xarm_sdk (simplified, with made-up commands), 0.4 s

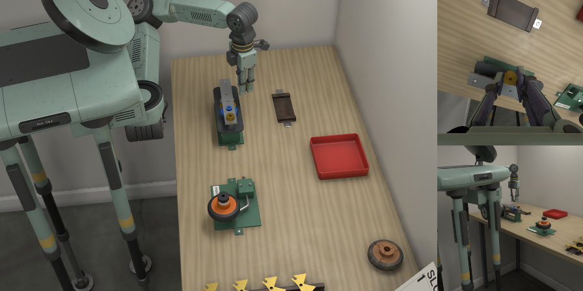R 552 49 152, 0 0 -100, 14 -99 0, 24. Base. Camera 122 -1267 1337, 17 67 -72, 96 -29 -4
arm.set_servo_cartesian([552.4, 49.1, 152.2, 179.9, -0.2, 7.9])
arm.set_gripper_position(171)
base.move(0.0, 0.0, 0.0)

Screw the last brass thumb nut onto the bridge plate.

arm.set_servo_cartesian([538.2, 81.2, 166.2, 179.7, -0.1, 47.2])
arm.set_gripper_position(99)
base.move(0.0, 0.1, 0.0)
